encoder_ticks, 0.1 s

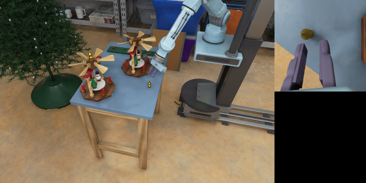R joints -63 49 -10 97 -123 -2 -45, 435 535 838, 37 42 -83, 75 -67 0, 20. Torso joints 490. Base. Camera 261 1422 1580, 20 -68 -71, -96 -27 -2
1334,2605,1937,3146,645,2021,1541,20,490,0,0,2048

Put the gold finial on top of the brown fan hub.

1371,2604,1990,3150,628,2049,1507,20,490,0,0,2048
